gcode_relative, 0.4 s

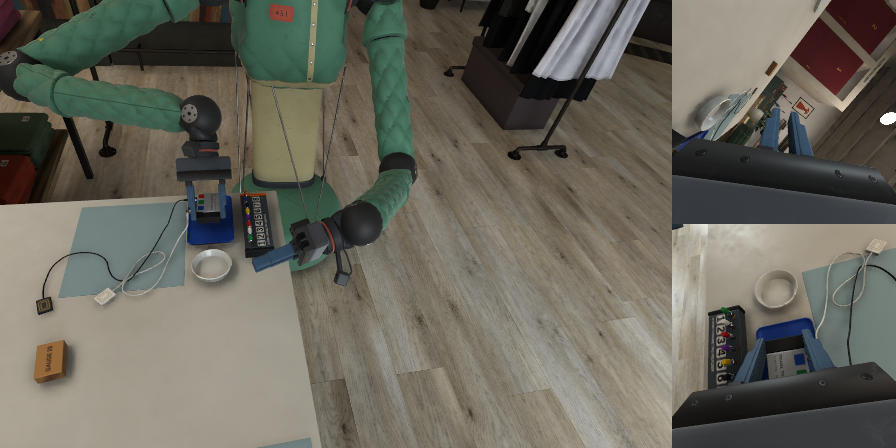R 740 -223 51, 67 6 -74, 9 -100 0, 50. L 932 -113 114, 34 -93 -14, 44 3 90, 13. Camera 1421 -113 726, -68 18 -71, 13 98 12

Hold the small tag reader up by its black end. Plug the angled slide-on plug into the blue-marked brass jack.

T1 G91 G1 X-0.4 Y2.9 Z-0.3 A-0.5 B0.2 C0.1 S39.5
T2 G91 G1 X-0.1 Y2.1 Z0.5 A0.0 B0.0 C0.1 S12.9
